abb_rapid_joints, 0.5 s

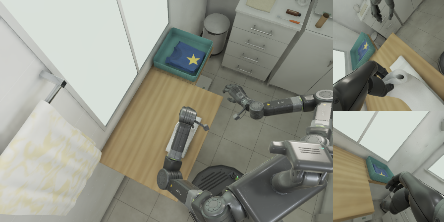R joints 47 60 -80 121 -11 -60 90, 475 -227 149, 47 1 -88, 88 1 47, 32, tips 15 23 124, 21 70 125, 4 70 125, -13 70 122, -27 73 109. L joints 41 16 -43 101 35 -96 -12, 458 63 157, 3 33 -94, -53 81 27, 3, tips 15 -38 125, 21 -56 125, 4 -56 125, -13 -51 122, -28 -53 109. Torso joints 389. Base. Camera 87 341 1405, 36 -16 -92, -51 -86 -4
T_ROB_R: MoveAbsJ [46.8,60.2,-80.3,121.4,-11.4,-59.7,90.4], vmax, fine, tool0;
T_ROB_R: g_MoveTo 32.3;
T_ROB_R: Set_thumb [14.8,22.9,123.9];
T_ROB_R: Set_index [20.9,70.3,125.5];
T_ROB_R: Set_middle [4.1,70.2,125.1];
T_ROB_R: Set_ring [-12.9,70.3,121.7];
T_ROB_R: Set_little [-27.3,72.9,109.3];
T_ROB_L: MoveAbsJ [41.4,15.7,-42.8,101.2,35.2,-95.7,-12.2], vmax, fine, tool0;
T_ROB_L: g_MoveTo 3.2;
T_ROB_L: Set_thumb [15.1,-37.8,124.6];
T_ROB_L: Set_index [20.6,-55.8,125.4];
T_ROB_L: Set_middle [3.5,-56.3,125.0];
T_ROB_L: Set_ring [-12.7,-51.1,121.6];
T_ROB_L: Set_little [-27.7,-52.6,109.3];
Set_torso [389.2];
Set_base [0.0,0.0,0.0];

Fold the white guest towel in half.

T_ROB_R: MoveAbsJ [46.7,60.1,-80.3,121.4,-11.5,-59.7,90.4], vmax, fine, tool0;
T_ROB_R: g_MoveTo 32.0;
T_ROB_R: Set_thumb [14.8,23.2,123.9];
T_ROB_R: Set_ring [-12.9,70.2,121.7];
T_ROB_R: Set_little [-27.1,72.3,109.3];
T_ROB_L: MoveAbsJ [45.9,10.0,-50.8,86.1,33.7,-92.3,-12.1], vmax, fine, tool0;
T_ROB_L: g_MoveTo 0.0;
T_ROB_L: Set_thumb [17.1,-55.8,117.6];
T_ROB_L: Set_index [20.1,-47.2,122.4];
T_ROB_L: Set_middle [4.5,-52.2,123.0];
T_ROB_L: Set_ring [-12.7,-51.0,121.6];
T_ROB_L: Set_little [-27.6,-52.5,109.3];
